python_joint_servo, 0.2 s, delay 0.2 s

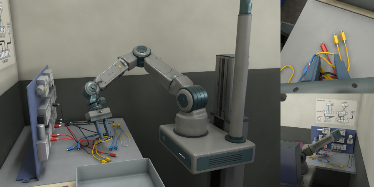R joints 72 61 72 111 147 -64 83, 456 -81 92, -18 47 -86, 93 36 0, 28. Torso joints 520. Base. Camera 648 1034 555, -30 -92 -23, -95 31 -1
arm.servo_j([1.262, 1.068, 1.251, 1.942, 2.559, -1.120, 1.445])
arm.gripper.move(0.028)
torso.move(0.520)
base.move(0.000, 0.000, 0.000)

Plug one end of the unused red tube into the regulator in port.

arm.servo_j([1.251, 1.048, 1.239, 2.002, 2.567, -1.025, 1.529])
